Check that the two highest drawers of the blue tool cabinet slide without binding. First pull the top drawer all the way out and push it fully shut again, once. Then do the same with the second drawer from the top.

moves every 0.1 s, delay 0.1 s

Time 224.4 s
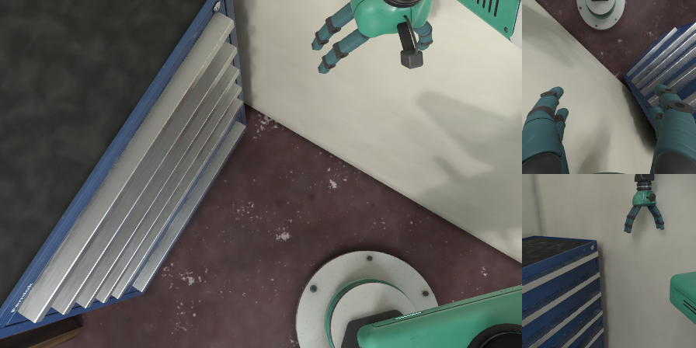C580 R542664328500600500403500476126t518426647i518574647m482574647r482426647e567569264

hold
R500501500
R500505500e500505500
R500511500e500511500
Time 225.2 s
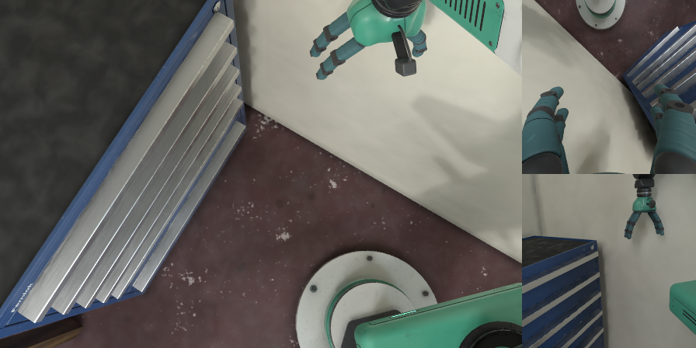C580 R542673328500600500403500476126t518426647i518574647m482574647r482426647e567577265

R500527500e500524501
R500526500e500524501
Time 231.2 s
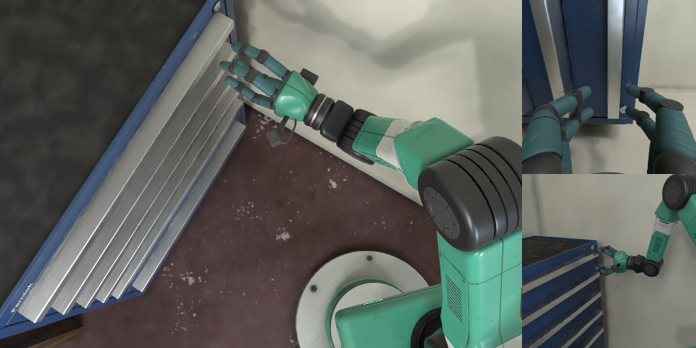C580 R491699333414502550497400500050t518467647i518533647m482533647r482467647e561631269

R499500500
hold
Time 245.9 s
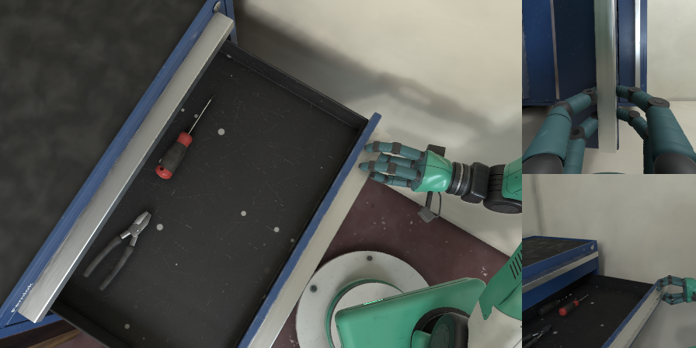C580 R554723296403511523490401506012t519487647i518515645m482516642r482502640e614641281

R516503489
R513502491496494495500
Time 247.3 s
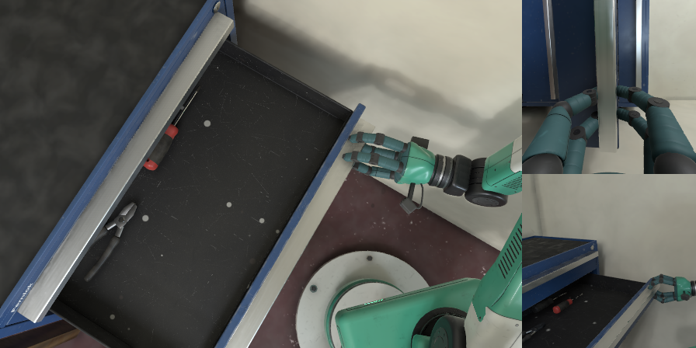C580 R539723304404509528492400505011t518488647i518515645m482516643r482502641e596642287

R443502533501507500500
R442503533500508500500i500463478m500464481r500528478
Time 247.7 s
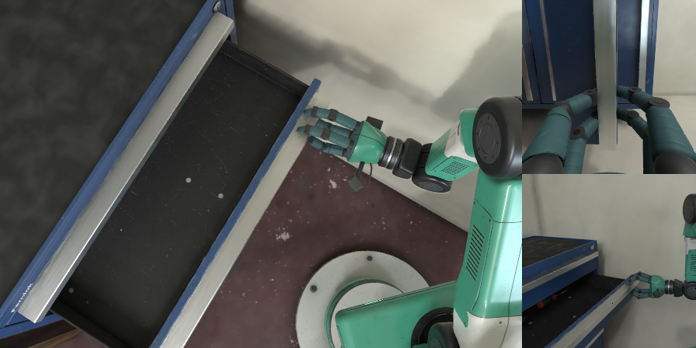C580 R519723317407504537496400502009t518490646i518515644m482515643r482502642e575646288

R443503533500509500500
R443503533500509500500t501525486r500530476
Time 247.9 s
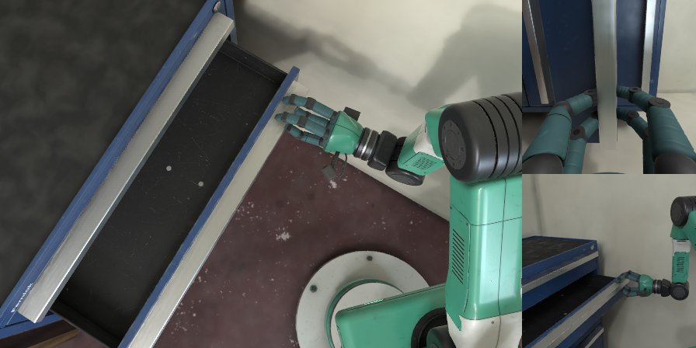C580 R511723322408502540498400501007t518491645i518515643m482515643r482501642e570647288

R446503531500509500500
R451503529500508500500t501522488i500465482m500463479r500531475
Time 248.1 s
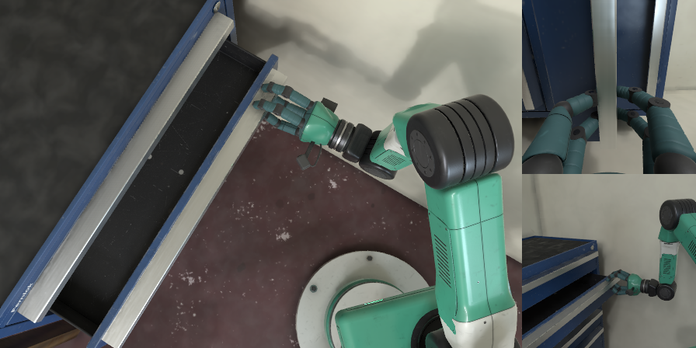C580 R501723328410500544500400500006t518493644i518514643m482515643r482501642e561649287

R459503524499506499500
R465503521499505498500t500520489m500463477r500532473
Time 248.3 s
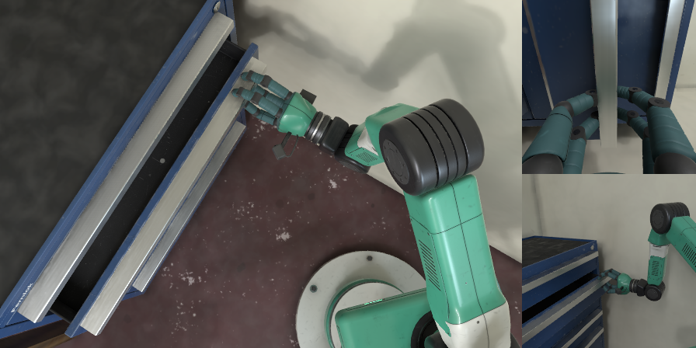C580 R491723333413498548502400499004t518494644i518514643m482515644r482501642e554651286

R473503516
R478503513
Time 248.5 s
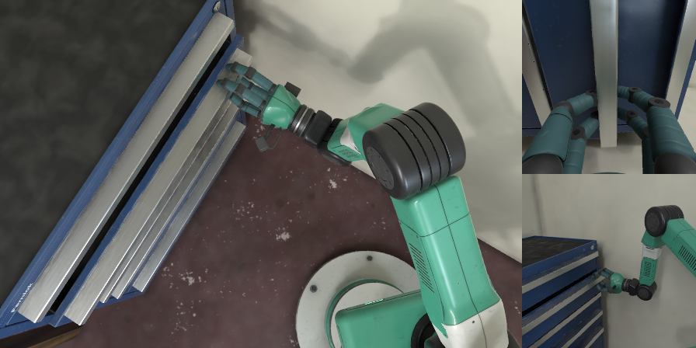C580 R485723337413498550502400499004t518494643i518514643m482514644r482501642e550653285

R484503510t500519490m500463476r500533472
R488503507
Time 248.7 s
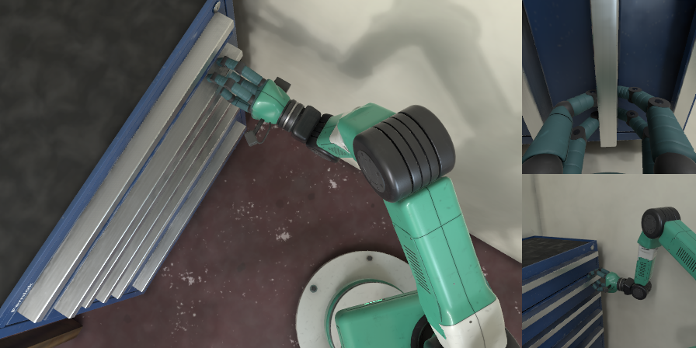C580 R480723340414498551502400498004t518494643i518514643m482514644r482501642e547654285

R495503503498502498500
R495503503
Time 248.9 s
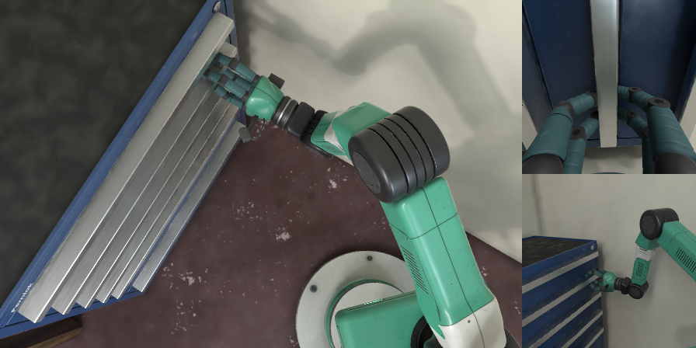C580 R478723341414498551502400499003t518495643i518514643m482514644r482501642e546655285

Rt500518491m500462475r500532472
hold
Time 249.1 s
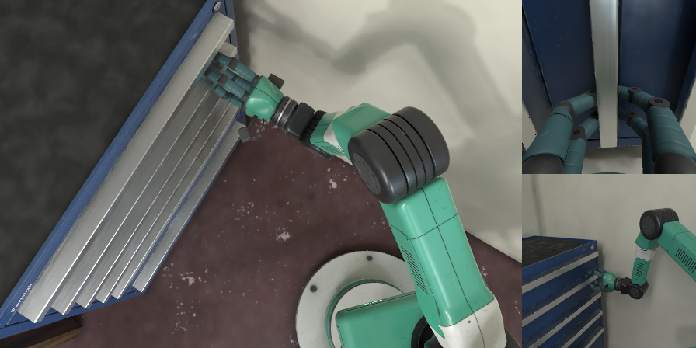C580 R478723341414497551502400499003t518495643i518514643m482514644r482501642e546655285

hold
R497503502t500509496i500481493m500479490r500518488
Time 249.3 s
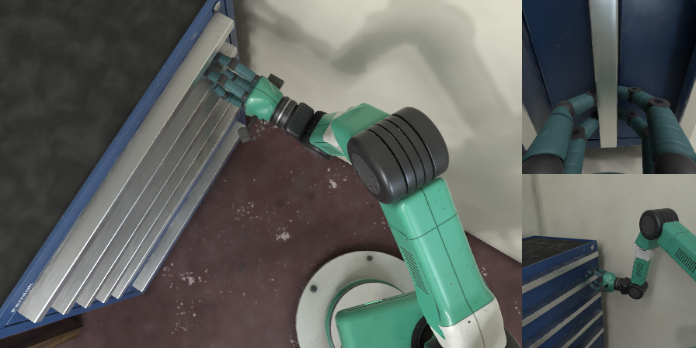C580 R478723341414497552502400499003t518495644i518514643m482514643r482501642e546655285

R499503501t500500499i500499501m500500501r500501501
Rt500498500i500502501m500502501r500498501
R500503500t500496499i500503500m500503500r500496500
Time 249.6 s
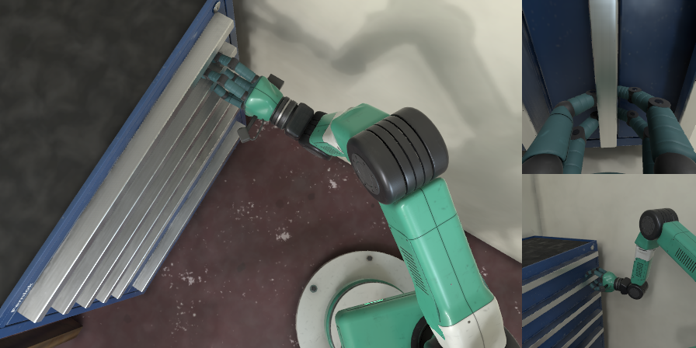C580 R478723341414498552502400499005t518494644i518515644m482515644r482501642e546655284

Rt500486501i500510500m500510500r500482501
R502502498t500470502i500526501m500526501r500466503
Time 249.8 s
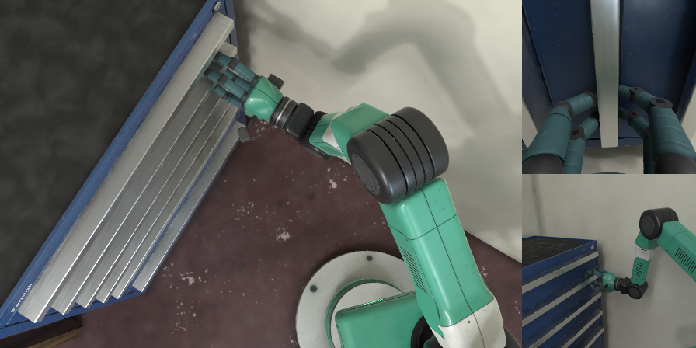C580 R478724341415499552501400500011t518491644i518518645m482518645r482498642e546654284

R508501495t500468502i500536500m500536500r500462503
R516499491t500478501i500523501m500522501r500472502
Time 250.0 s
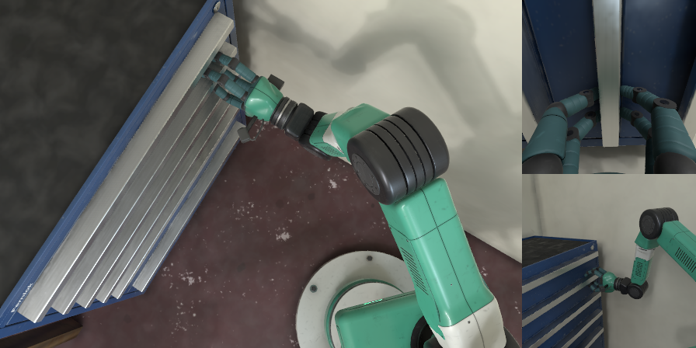C580 R478724341415500552500400500029t518480645i518526645m482526645r482486644e546654284

R525499485500499500500t500490501i500507500m500506500r500484501
R533499480500498499500i500495501m500495501
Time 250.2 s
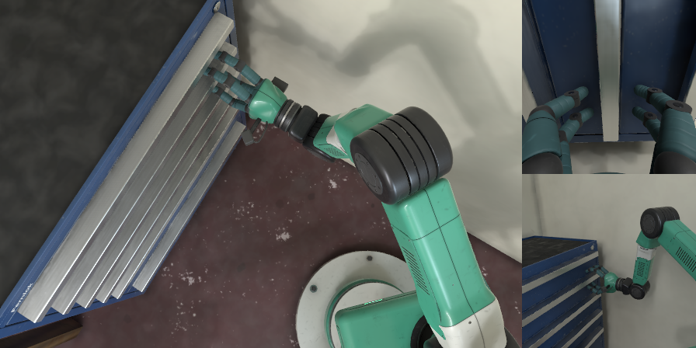C580 R482724339415500552500400500073t518459646i518549646m482548646r482462646e549652284

R541500476499496498500
R546500473498494498500
